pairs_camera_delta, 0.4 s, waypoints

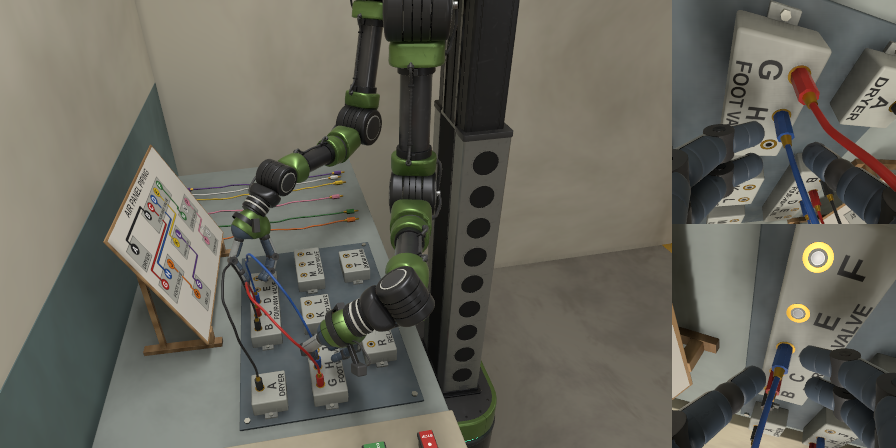R -188 119 1185, 7 100 5, 89 -8 44, 23, tips 0 -21 145, 12 19 147, -12 21 147. L -22 244 971, -31 55 77, -91 6 -40, 25, tips 0 21 145, 12 -21 147, -12 -21 146. Base. Camera 822, -6 -84 -54

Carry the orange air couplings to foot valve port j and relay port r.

R: position x=+2 y=-94 z=+135 rotation rx=+15.3 ry=+17.2 rz=-1.8 grip=-1 thumb thumb_x=+0 thumb_y=+0 thumb_z=+0 index index_x=+0 index_y=+0 index_z=+0 middle middle_x=+0 middle_y=+0 middle_z=+0 | L: position x=+11 y=-91 z=+18 rotation rx=-5.6 ry=+8.5 rz=+1.9 grip=-1 thumb thumb_x=+0 thumb_y=+0 thumb_z=+0 index index_x=+0 index_y=+1 index_z=+0 middle middle_x=+0 middle_y=+1 middle_z=+0
